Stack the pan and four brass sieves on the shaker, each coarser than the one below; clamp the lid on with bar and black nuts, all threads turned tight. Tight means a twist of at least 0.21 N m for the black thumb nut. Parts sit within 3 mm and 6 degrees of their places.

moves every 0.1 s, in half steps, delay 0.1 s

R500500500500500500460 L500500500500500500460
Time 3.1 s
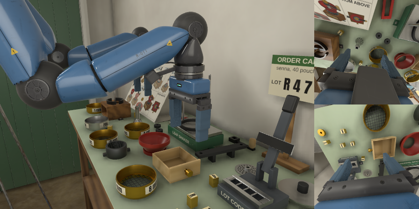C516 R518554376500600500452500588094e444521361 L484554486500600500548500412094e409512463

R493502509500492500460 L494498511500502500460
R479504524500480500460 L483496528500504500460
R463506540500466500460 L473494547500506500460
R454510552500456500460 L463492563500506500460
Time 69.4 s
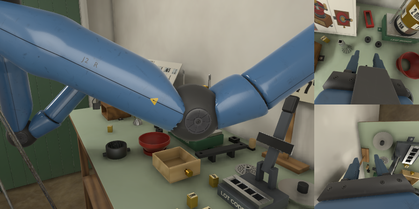C516 R595549365515593532424532444045e515530341 L478570471562573527539501408044e383575431

R479592494483488525500
R480580497484490520500
R478566498486492517500
R482548501489494514500
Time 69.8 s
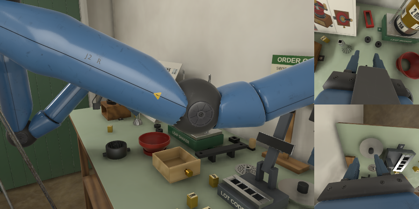C516 R590571364492598520425507434045e516527344 L478570470562574527539501408044e383575431

R486534502493494509500
R492518501
hold
hold
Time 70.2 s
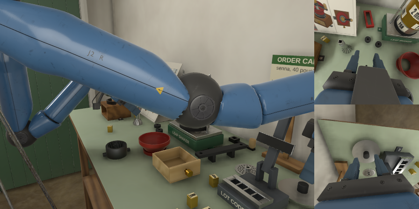C516 R587577364486598515428500431045e516527346 L478570470562574527539501408044e383575431

hold
hold
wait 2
R498512503
R495526506
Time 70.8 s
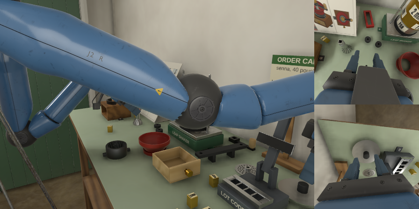C516 R587577364486598515428500431045e516527346 L478570470562573527539501408044e383575431

R494536508
R493538505
R495532503
R498522503
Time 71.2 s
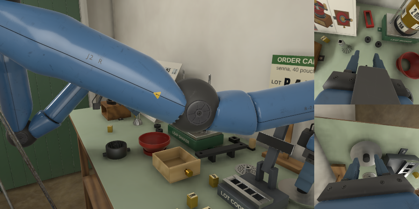C516 R586585365486598515428500431045e515529346 L478570470562574527539501408044e383575431

R499510502
hold
R500500500500500500460
R500500500499500502460
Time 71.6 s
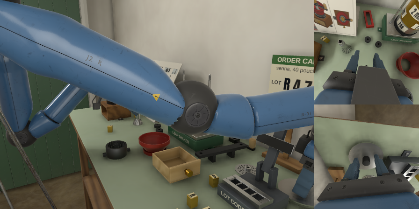C516 R586587366486598515428500431045e515529346 L478570470562573527539501408044e383575431

R500498500500500500460
R500498500500500500463
hold
hold
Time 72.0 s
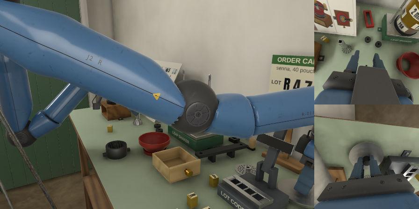C516 R586587366486598515428500431021e515529346 L478570470562573527539501408044e383575431

hold
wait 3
R500484500
R500464500
R503444500501500498500
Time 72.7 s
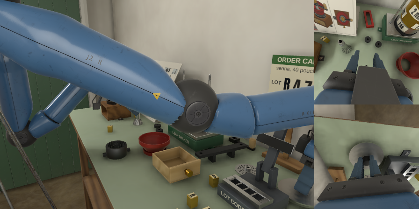C516 R586585366486598515428500431020e515529346 L478570470562574527539501408044e383575431

R506430499502502497500
R522418495507506491500
R539408493512512484500
R540404488517514478500
